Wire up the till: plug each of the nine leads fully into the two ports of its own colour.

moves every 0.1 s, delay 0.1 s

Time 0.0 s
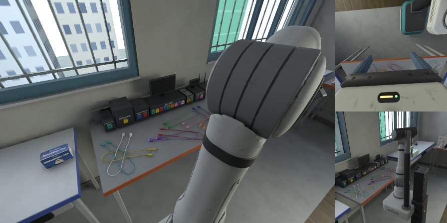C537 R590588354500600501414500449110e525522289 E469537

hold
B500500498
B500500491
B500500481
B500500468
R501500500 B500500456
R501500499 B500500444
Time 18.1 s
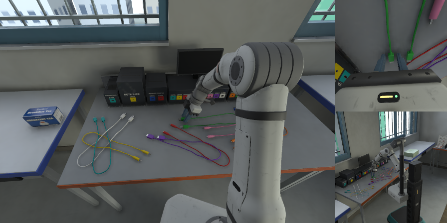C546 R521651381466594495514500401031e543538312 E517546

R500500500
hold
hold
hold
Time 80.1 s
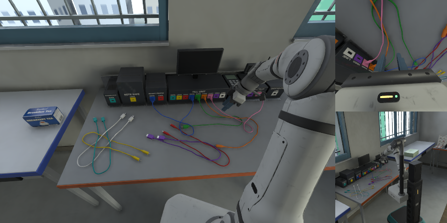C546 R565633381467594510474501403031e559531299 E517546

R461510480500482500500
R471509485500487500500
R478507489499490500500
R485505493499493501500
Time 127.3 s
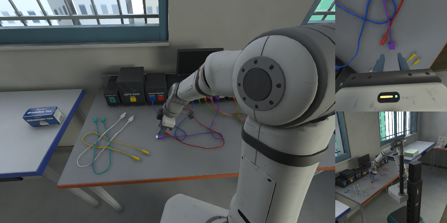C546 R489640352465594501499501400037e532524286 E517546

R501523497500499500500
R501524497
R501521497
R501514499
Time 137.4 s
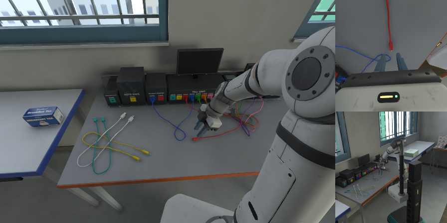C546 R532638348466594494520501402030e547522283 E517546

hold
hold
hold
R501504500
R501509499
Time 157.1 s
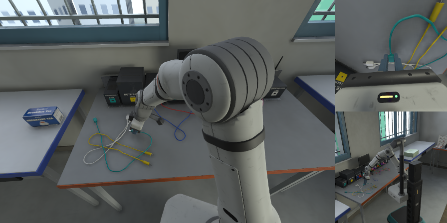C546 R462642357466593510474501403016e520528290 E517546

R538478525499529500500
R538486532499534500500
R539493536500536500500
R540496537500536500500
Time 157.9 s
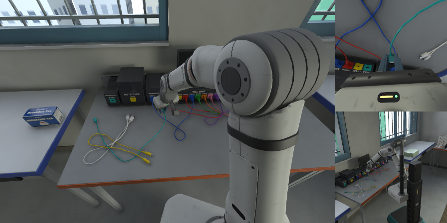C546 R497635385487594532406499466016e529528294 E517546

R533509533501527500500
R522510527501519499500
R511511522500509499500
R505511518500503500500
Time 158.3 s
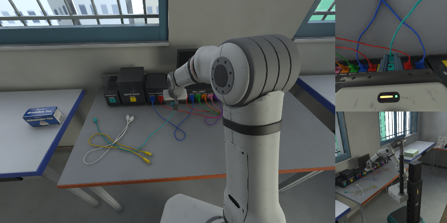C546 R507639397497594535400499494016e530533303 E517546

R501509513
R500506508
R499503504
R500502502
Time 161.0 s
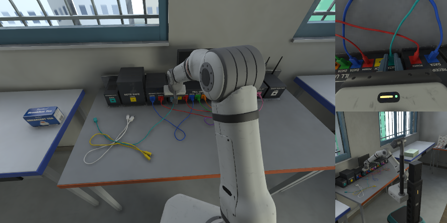C546 R507642410497593537400499494016e528540313 E517546

R500499500502500500509
hold
hold
hold
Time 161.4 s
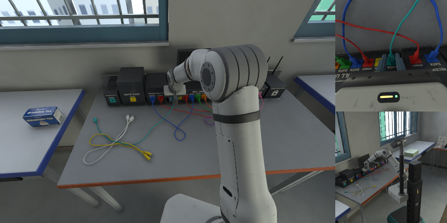C546 R507642410497592538400500494025e528539311 E517546

hold
R500492497
R498483494499499500500
R487472487497498500500
R472468483497496500503
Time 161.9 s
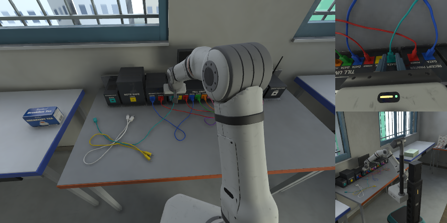C546 R505636407497593537400499493025e528536308 E517546

R453476481498494500500
R439489482499492500506
R431497483499491500500
R430498484500491500500
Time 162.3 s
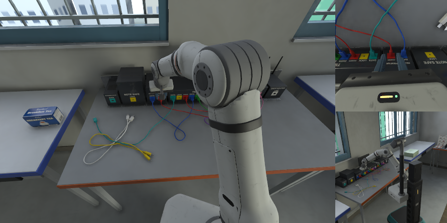C546 R478629399493594534402499481031e520535303 E517546

R431498483500491501500
R431500483500490501500
R431501483500491500500
R432503483500491500503
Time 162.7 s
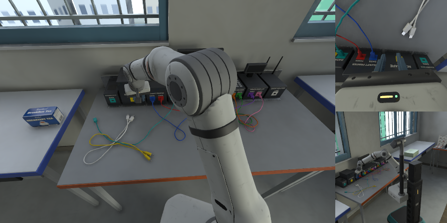C546 R453629393489594533405499470031e508539303 E517546

R432505483500491501500
R432506483500491501500
R432508483500491500500
R434510484500491500500
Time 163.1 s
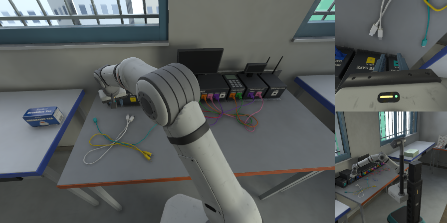C546 R422632385485594531410500457034e494548304 E517546

R442511486500492501500
R452511488500494501500
R464509491500496501500
R474508494500497500500
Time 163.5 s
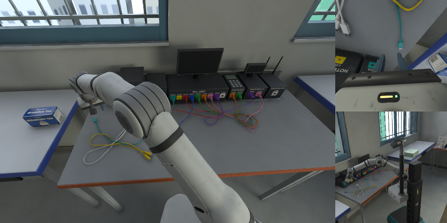C546 R403636381482594530414499450034e483559305 E517546

R482505496500497500500
R489503497
R494501499
hold
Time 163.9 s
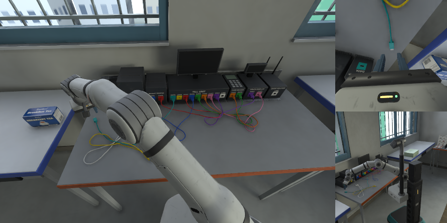C546 R399637380481594529415499448034e479563305 E517546

R499500500
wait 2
R500500500
R500501500
R500504499
R501509499
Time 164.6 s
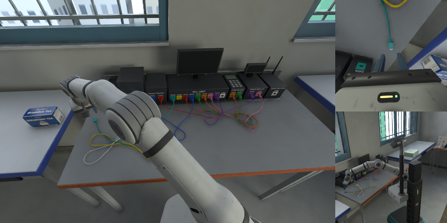C546 R398638380481594529415499448034e479563305 E517546

R501517498
R501524497
R500525497
R501521498
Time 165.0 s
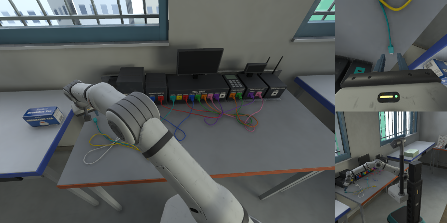C546 R399645379481594529415499448034e478565305 E517546

R501515499
R500510500
hold
hold
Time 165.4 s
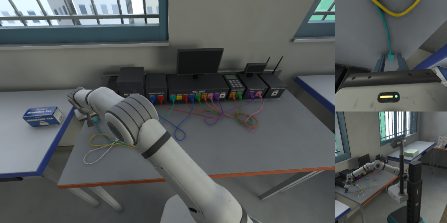C546 R399651379481594529415499448034e477566306 E517546

R500500500500500501466
hold
hold
hold
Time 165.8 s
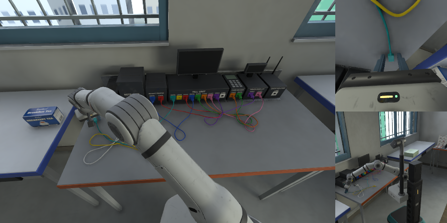C546 R399651379481594529415499448024e478566306 E517546

R499500499500500500500
hold
R500500500
hold
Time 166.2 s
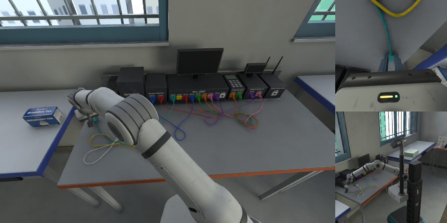C546 R399651378481594529415499448016e478566306 E517546

hold
R500492500
R501482501500501500500
R508469504500505500500
R517464509500510500500
R530471517500520500500
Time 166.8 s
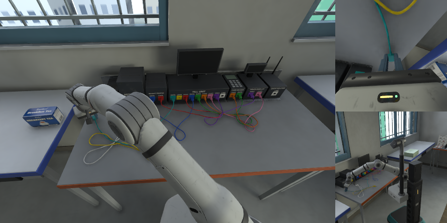C546 R401642380482594530412499452016e481561305 E517546

R539486522500529500500
R537499524500529500500
R527503521500523499500
R516507520500513499500
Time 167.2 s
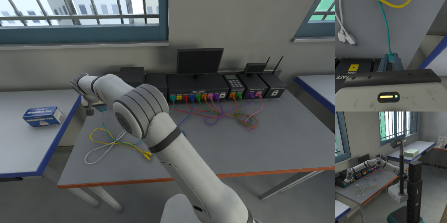C546 R415637388493594534401498486016e484560308 E517546

R509511518
R504510514
R501506509
R499503505
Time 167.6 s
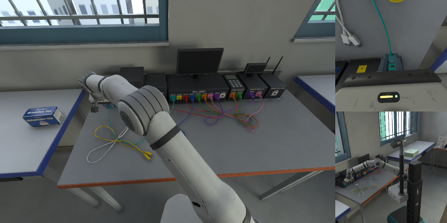C546 R418641395497594534400499494016e484564311 E517546

hold
hold
R499500500
hold
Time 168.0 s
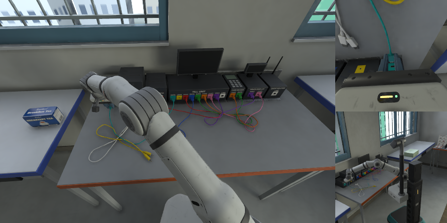C546 R418642396497594535400499494016e484565312 E517546

hold
hold
R500500503
R500500507501501500500
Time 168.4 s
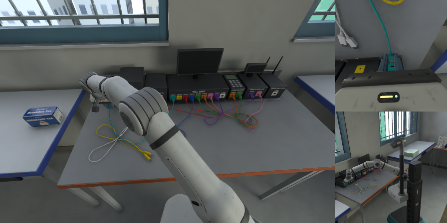C546 R418642397497594535400499494016e484566312 E517546

R500500511502501501500
R499500513502500501500
R499499512502500500500
R499500509
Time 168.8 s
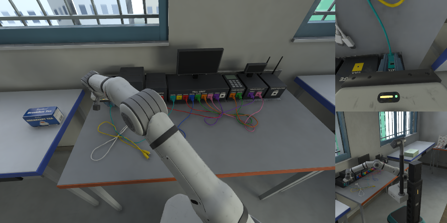C546 R418642401497593537400499494016e483569314 E517546

R499500507501500500500
R500499506
R500500506
R500499506
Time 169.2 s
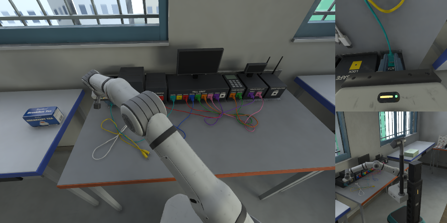C546 R418642403497593537400499494016e483571316 E517546

R500499507
R500499508
R500499510
R500500511
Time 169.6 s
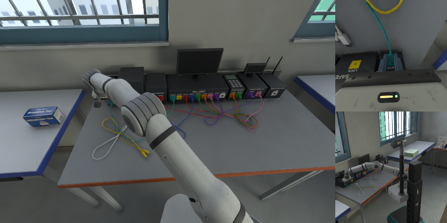C546 R417642405497593536400499494016e482574317 E517546

hold
R500500508
hold
hold
R500500504
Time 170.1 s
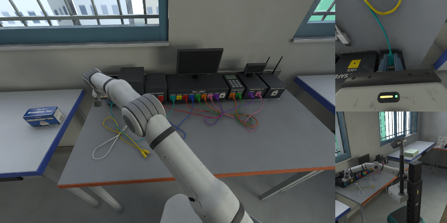C546 R417642405497593535400499494016e482575318 E517546

R500500500502500501510
R500500500502500500509
hold
R500500499501500500500
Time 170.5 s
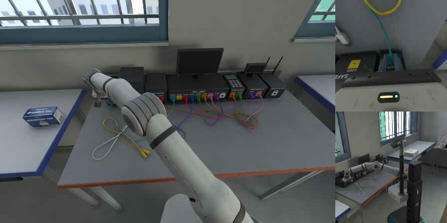C546 R417642405497593537400499494024e482573317 E517546

hold
hold
hold
R500499500
hold
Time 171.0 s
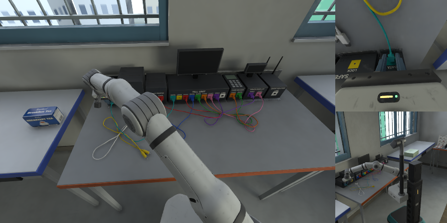C546 R417642405497593537400499494025e482573317 E517546

R500499500
R500499500
hold
R500499500
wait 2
R500493498
R502484494499500500503
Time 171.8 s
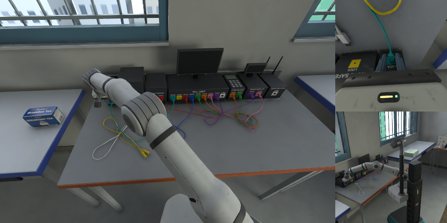C546 R418641404497593537400499494025e483572316 E517546

R511471488498501500500
R523467483497503499507
R541477481498505499500
R552495482499507500500
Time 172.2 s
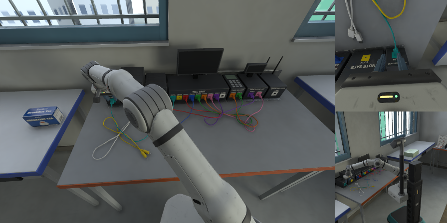C546 R426630398498594535400499498032e489559311 E517546

R552509487499507500500
R542515493500505500500
R530517496500504499500
R522513498500503499500
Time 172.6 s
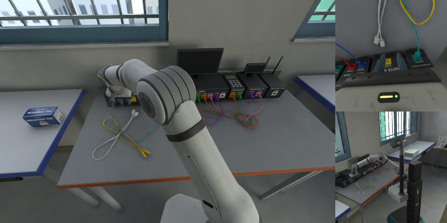C546 R445636394501594535400499506032e499548307 E517546

R514509498
R509506499499501500500
R505502500
R502501500500501500500
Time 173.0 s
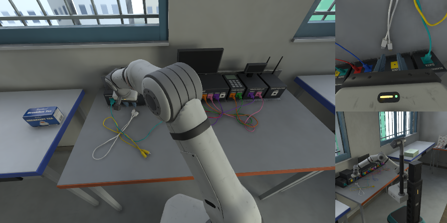C546 R449638394502594534400499508032e500547307 E517546

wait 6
R500500500
hold
hold
R501504501500500500497
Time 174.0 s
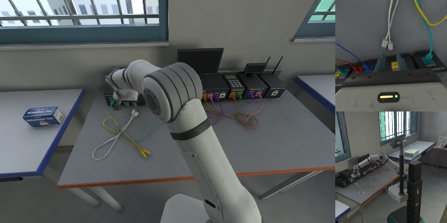C546 R449638394502594534400499508032e500547307 E517546

R501509503
R501517506
R501523508500500500493
R501524506
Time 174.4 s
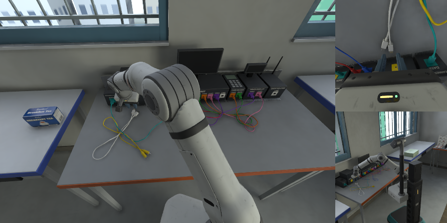C546 R449644396502594534400499508022e499550310 E517546

R500521504
R500514501
R500509500
R500509499499500500478
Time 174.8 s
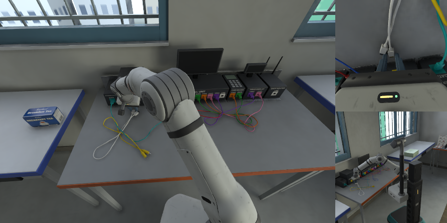C546 R449649398502594535400500508018e498552312 E517546

hold
hold
hold
R496509498
R491508496
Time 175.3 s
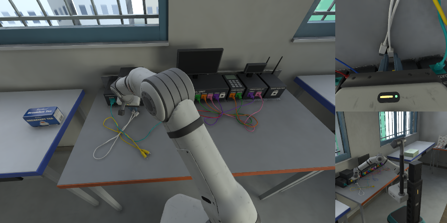C546 R449649398502594535400499508015e498552312 E517546

R487508494
R485508493
R487508494499500501510
R491507496499500501507
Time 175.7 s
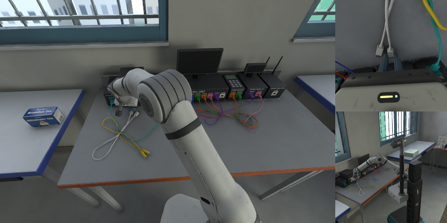C546 R445649396503594535400500509015e495553311 E517546

hold
hold
hold
hold
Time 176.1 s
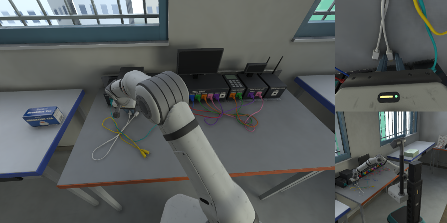C546 R444651395502594534400499509022e495554311 E517546

hold
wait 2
R501500497
R502501493
R502501491
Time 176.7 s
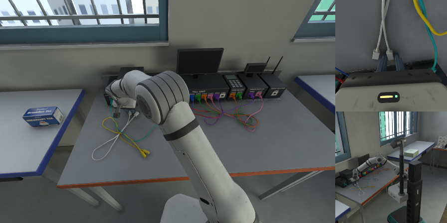C546 R445651394502594535400499509022e495553311 E517546

R502502491
R501502494
hold
R500502498499500500478
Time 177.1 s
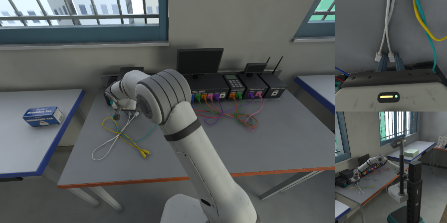C546 R445651392502594535400499508022e496552309 E517546

hold
hold
R498502499500500500500
hold
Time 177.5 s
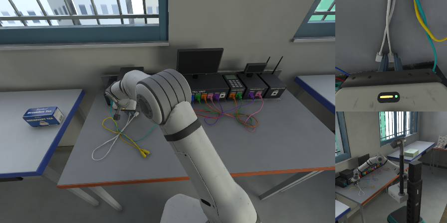C546 R445651392502594535400499509015e496552309 E517546

hold
hold
R499494500
R501484500
R510468499
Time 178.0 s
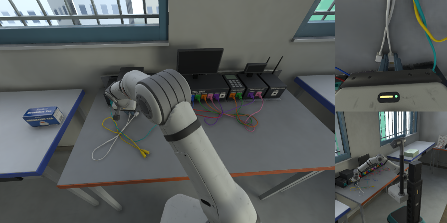C546 R445650391502594534400499508015e497550308 E517546

R523461497500499500500
R541469494500498500500
R558483492
R567493491500498500500
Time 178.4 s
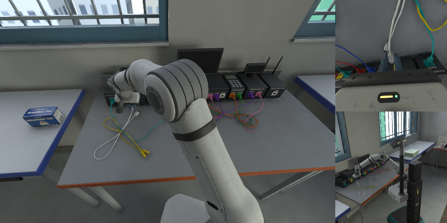C546 R457637390501594535400499507015e508539302 E517546

R568495491500498499500
R568495491499498499500
R567495491499498499500
R568496493500498500500
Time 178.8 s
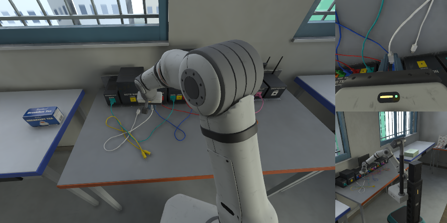C546 R485635386500594534400499504015e523530295 E517546

R568497496500498500500
R568498499500498499500
R568499502500498499500
R568500505
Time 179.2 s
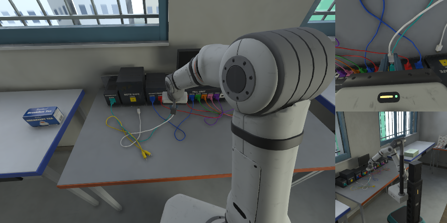C546 R517634385499594535400499500015e535526291 E517546

R568501508500499500500
R567502512500498499500
R566503514500498499500
R566504516500498499500
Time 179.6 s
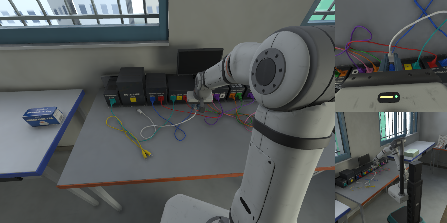C546 R541635388498594535400499498015e545527293 E517546

R565505518
R565504519500498499500
R562505519
R553506518500498500500
